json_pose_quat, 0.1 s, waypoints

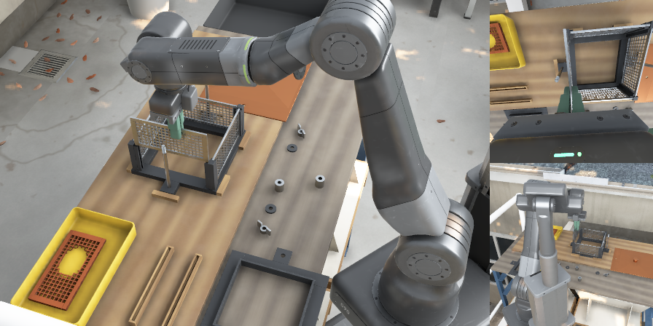R 307 -473 1021, 0 0 -100, -79 -61 0, 3. Camera 689 357 1894, -37 -57 -73, -83 55 -1
{"arm": {"position": [0.307, -0.473, 1.021], "rotation": [0.000, 0.898, -0.440, 0.000], "gripper": 0.003}}

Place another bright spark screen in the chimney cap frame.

{"arm": {"position": [0.307, -0.472, 1.015], "rotation": [-0.001, 0.901, -0.433, -0.001], "gripper": 0.000}}
